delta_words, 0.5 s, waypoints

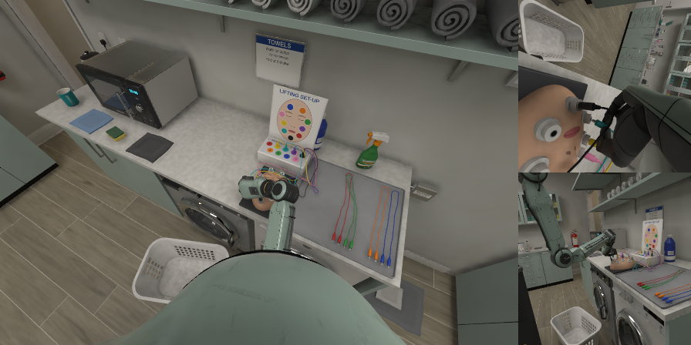R -29 759 526, 0 56 83, -96 23 -16, 0, tips 22 45 128, 25 67 131, 8 54 76, -13 52 68. Base. Camera 871, 0 80 61, 100 0 0

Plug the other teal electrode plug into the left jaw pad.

R right 5 down 8 near 6t505519490i504480486m500500500r500500501 B500500500
